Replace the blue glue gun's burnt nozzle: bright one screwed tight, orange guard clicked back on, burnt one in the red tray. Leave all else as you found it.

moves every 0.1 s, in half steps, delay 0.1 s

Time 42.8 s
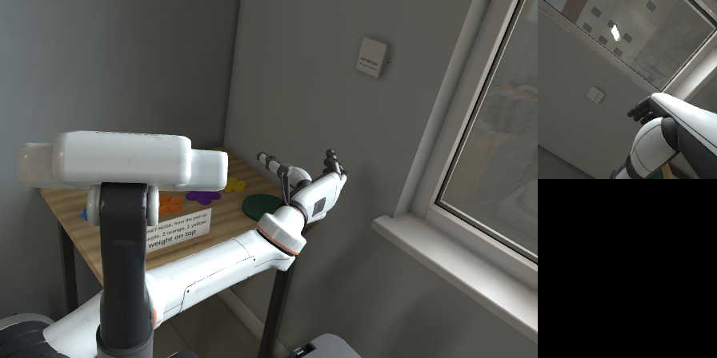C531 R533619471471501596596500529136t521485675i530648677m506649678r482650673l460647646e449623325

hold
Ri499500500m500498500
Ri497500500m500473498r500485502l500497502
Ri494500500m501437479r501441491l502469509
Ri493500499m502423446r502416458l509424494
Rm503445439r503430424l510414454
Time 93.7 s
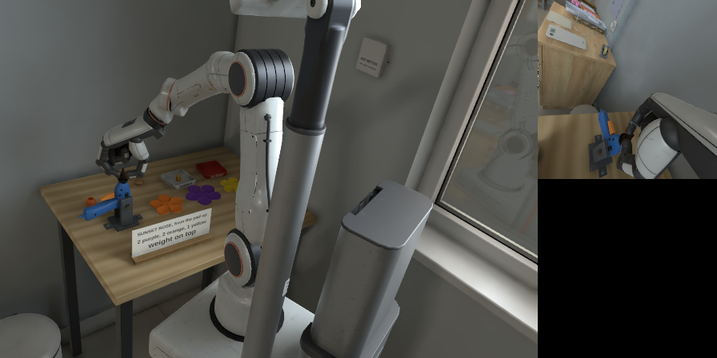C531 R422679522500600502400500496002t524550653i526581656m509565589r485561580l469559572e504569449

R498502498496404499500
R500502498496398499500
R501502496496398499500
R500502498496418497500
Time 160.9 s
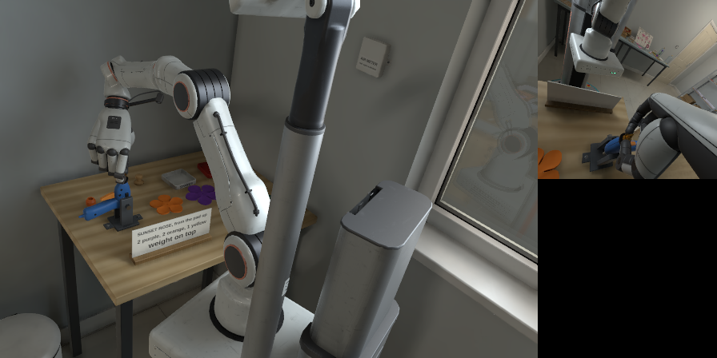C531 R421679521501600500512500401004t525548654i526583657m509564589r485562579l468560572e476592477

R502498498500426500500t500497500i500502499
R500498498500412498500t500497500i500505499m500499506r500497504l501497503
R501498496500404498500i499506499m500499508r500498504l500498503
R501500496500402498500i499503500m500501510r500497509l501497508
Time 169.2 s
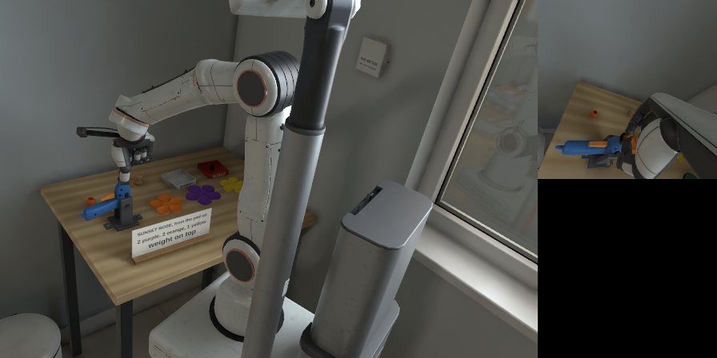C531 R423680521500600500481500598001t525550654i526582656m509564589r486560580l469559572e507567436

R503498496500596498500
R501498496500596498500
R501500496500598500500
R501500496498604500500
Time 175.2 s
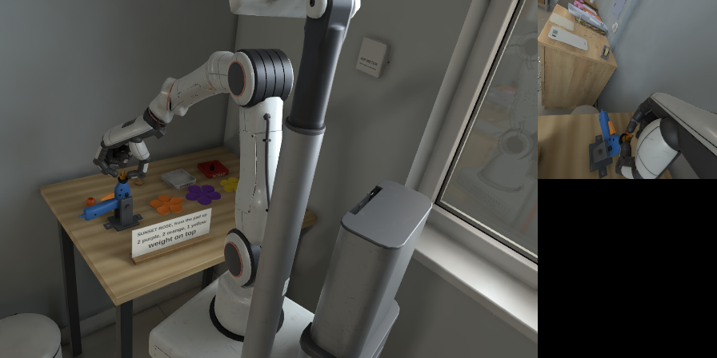C531 R422679522500600501400500501010t524545654i525589656m509562605r486557594l470555585e504569448

R502500500500500500500
hold
hold
R502498498498502500500t501502500i500498500
R502500500t500504500i500495500
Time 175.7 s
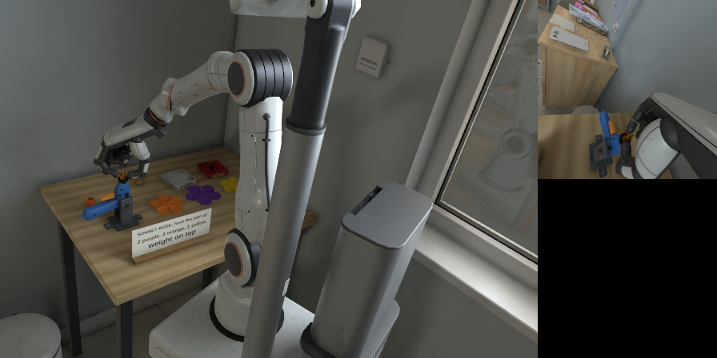C531 R422679522500600501400500501010t524545654i525589656m509562605r486557594l470555585e504569448

R500500500498502500500
R500500500500504500500t500503500i500495500
Ri500495500
R502500498500502500500t500497500
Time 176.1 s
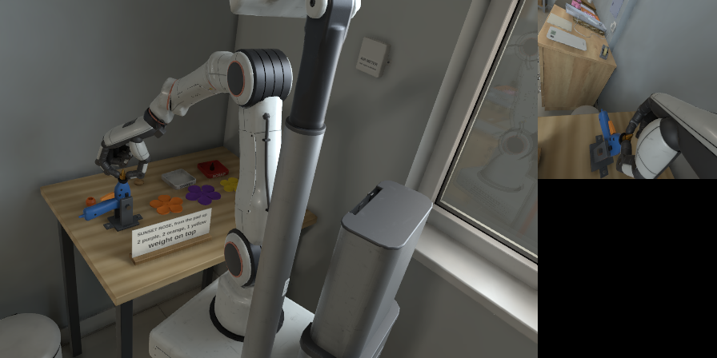C531 R422679522500600500400500503003t524548654i525584657m509562605r486557594l470555585e504569449

R502500498500502500500t500499500i500499499
R502502498500508500500t501505498i501495497m500500498r500501498l500500498
R502502498500530500500t502512495i502489494m500499495r500500496l500500496
R502500498500552500500t502515493i503485492r500500496l501500496
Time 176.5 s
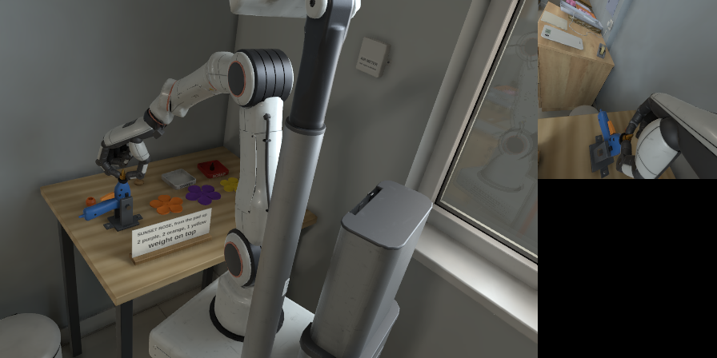C531 R422680522500600499400500510002t524549654i526582655m509562604r486557593l470555584e504569448

R505498497502556500500t502514494i503487493m500500495r500500496l501501496
R505498497502550498500t502515494i503486493m500500495r500500496l501501496
R503500496502544498500t502514494r500500496
R503500496502538498500m500500496r500501496l500501497
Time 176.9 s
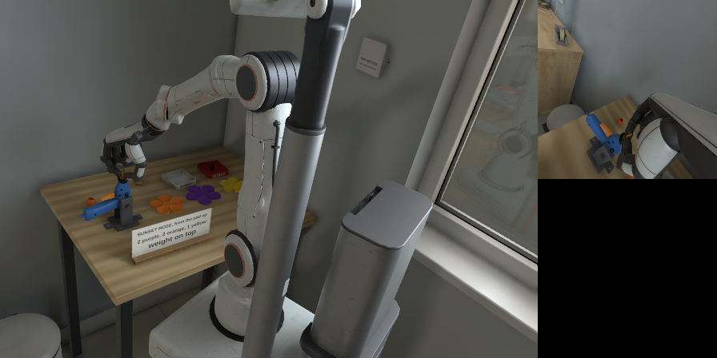C531 R422680522500600499412501547000t525550653i527582656m509561597r486557587l470556579e508567440

R503500494502536498500m500500496r500501496l500501497
R501500496500532498500
R501500496500530500500m500501496r499501496l500501497
R501500496500530498500
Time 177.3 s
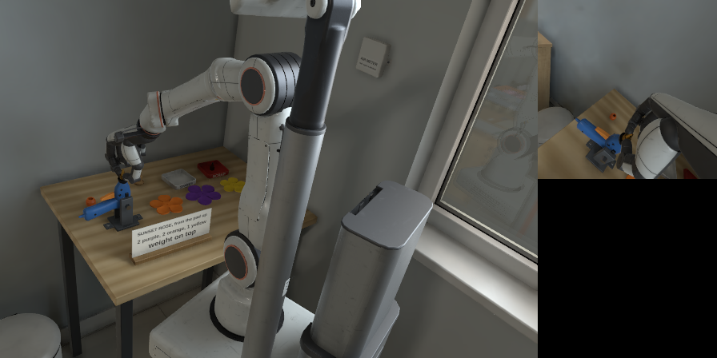C531 R422680522500600499427501569000t524550653i527582656m509561593r486558583l470557575e510566436

R501500496500530498500
R501500496500532498500i502485492m500502498r500502499l500501499
R501500496500534498500
R501500496502538498500
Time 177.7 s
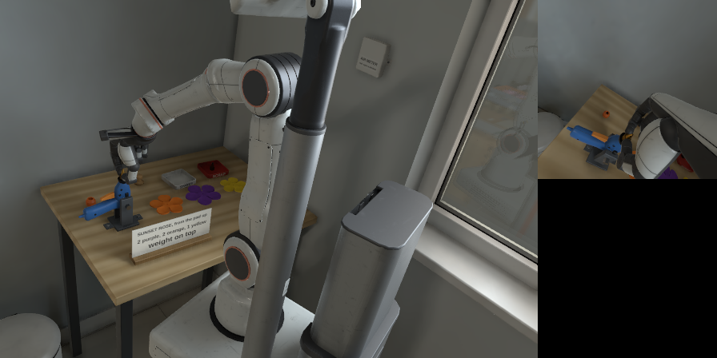C531 R423680522499600499446501584001t524550653i527582656m509563590r486559580l469559573e511566434

R501500496502544498500r499502499
R501500496500550498500
R501500496500562498500
R501500496500576498500
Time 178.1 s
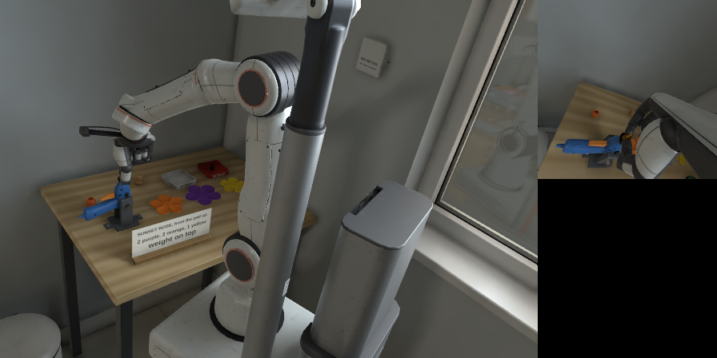C531 R423680521499600499478501598001t524551653i526582656m509564589r485561580l469559573e509566435

R501500496501586496500
R501498496501592496500
R499498496500586498500
R498500498498552498500
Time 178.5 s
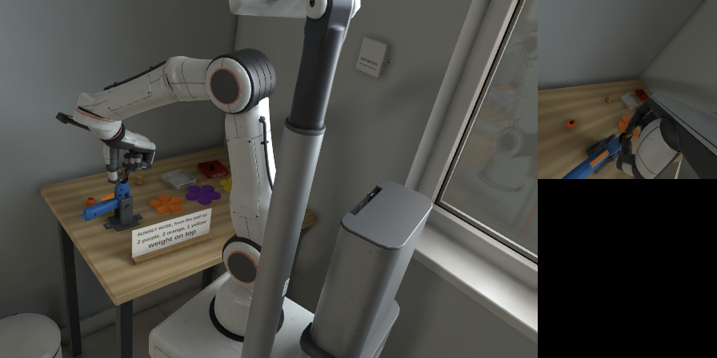C531 R423680521499600500542500591001t525550653i526582656m509564589r485561580l469559573e496569441

R500498498498518498500
hold
hold
R500500498498514500500t503517493i503482490
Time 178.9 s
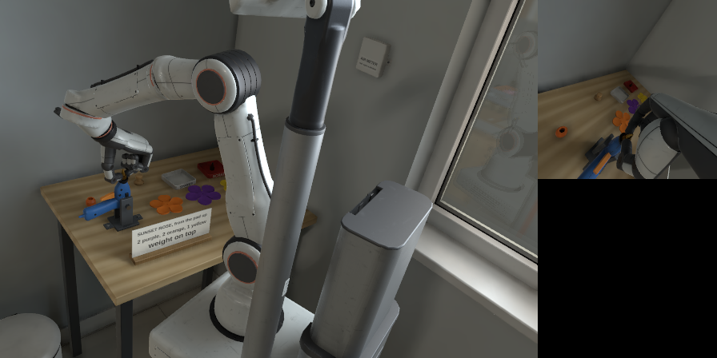C531 R423680521500600500556500583001t525550653i526582656m509564589r485561580l469559573e490571444

R500500498500530500500t504525487i505474484m500500501
R500500498500536500500t504526486i506473483
R500500498498536500500t504528485i506472482
R500500498498534500500m500500499
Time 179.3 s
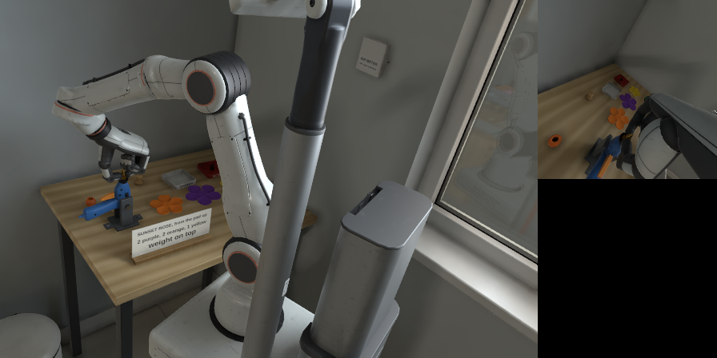C531 R423680520500600500572500569001t525551654i526581656m509564590r485561580l469559573e485573446

R498500498500534500500
R500500498500536500500
R500502500498536500500
R500502500498536500500
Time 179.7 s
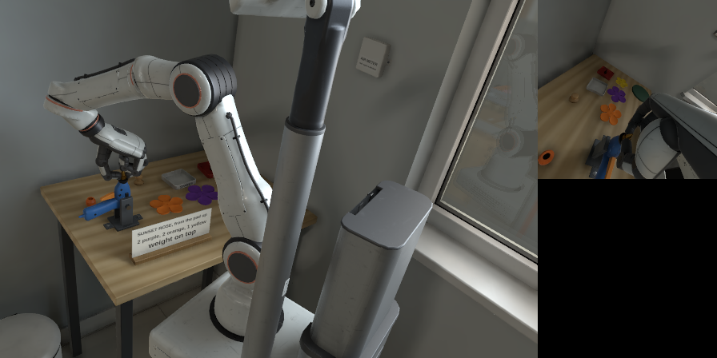C531 R422680520500600501588499547000t525551654i526582657m509564589r485561580l469559573e479577450

R500502500498534502500
R500502500498534502500
R500502500500536500500
R500502500500536500500
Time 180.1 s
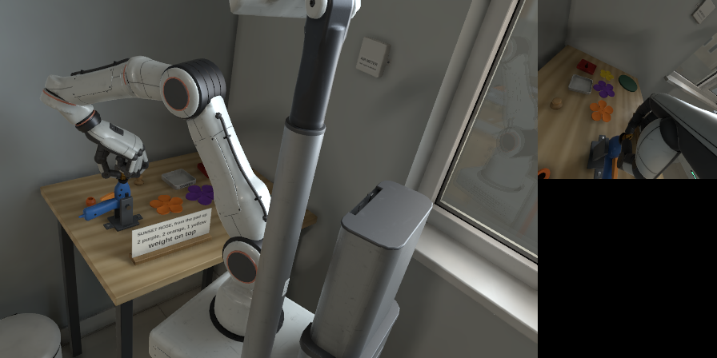C531 R422680520501600500597499523000t524551654i526582657m509564589r485561580l469559573e474581455

R500502500498536502500
R500502500498536502500
R500502500500536502500
R500502498500536502500
